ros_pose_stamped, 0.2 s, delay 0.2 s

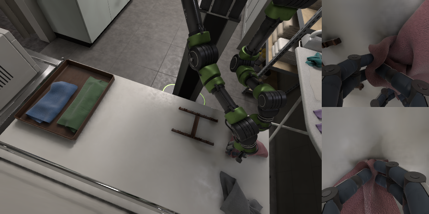R 552 287 872, -1 -2 -100, -22 -98 2, 3, tips 0 -14 146, 12 6 148, -12 6 148. L 440 287 911, 7 -32 -94, 39 88 -27, 0, tips 0 8 142, 12 -10 146, -12 -9 145. Base. Camera 862 -57 1628, -48 -8 -87, -32 94 9
right_pose: {position: {x: 0.5515, y: 0.2866, z: 0.8715}, orientation: {x: 0.994, y: -0.109, z: -0.002, w: 0.010}}
right_gripper: {position: 0.0026}
right_thumb: {thumb_x: 0.0000, thumb_y: -0.0138, thumb_z: 0.1457}
right_index: {index_x: 0.0115, index_y: 0.0061, index_z: 0.1478}
right_middle: {middle_x: -0.0115, middle_y: 0.0058, middle_z: 0.1480}
left_pose: {position: {x: 0.4403, y: 0.2873, z: 0.9109}, orientation: {x: 0.192, y: 0.967, z: -0.152, w: 0.066}}
left_gripper: {position: 0.0001}
left_thumb: {thumb_x: 0.0000, thumb_y: 0.0077, thumb_z: 0.1424}
left_index: {index_x: 0.0115, index_y: -0.0098, index_z: 0.1455}
left_middle: {middle_x: -0.0115, middle_y: -0.0092, middle_z: 0.1455}
base: {forward: 0.0000, left: 0.0000, turn_left: 0.000}

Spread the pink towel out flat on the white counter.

right_pose: {position: {x: 0.5511, y: 0.2852, z: 0.8740}, orientation: {x: 0.994, y: -0.109, z: -0.002, w: 0.012}}
right_gripper: {position: 0.0000}
right_thumb: {thumb_x: 0.0000, thumb_y: 0.0040, thumb_z: 0.1384}
right_index: {index_x: 0.0115, index_y: -0.0068, index_z: 0.1406}
right_middle: {middle_x: -0.0115, middle_y: -0.0070, middle_z: 0.1407}
left_pose: {position: {x: 0.4415, y: 0.2876, z: 0.9129}, orientation: {x: 0.192, y: 0.967, z: -0.153, w: 0.066}}
left_gripper: {position: 0.0000}
left_thumb: {thumb_x: 0.0000, thumb_y: 0.0002, thumb_z: 0.1394}
left_index: {index_x: 0.0115, index_y: -0.0010, index_z: 0.1421}
left_middle: {middle_x: -0.0115, middle_y: -0.0014, middle_z: 0.1423}
